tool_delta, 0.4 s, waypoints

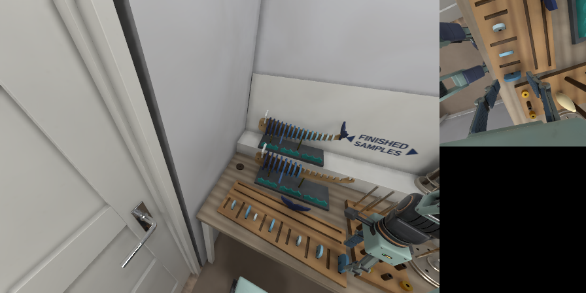R 430 595 154, 0 100 0, 52 0 85, 72. Base. Camera 699, 0 64 77, 100 0 0

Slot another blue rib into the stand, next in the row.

R494498551501499500500 B500500500
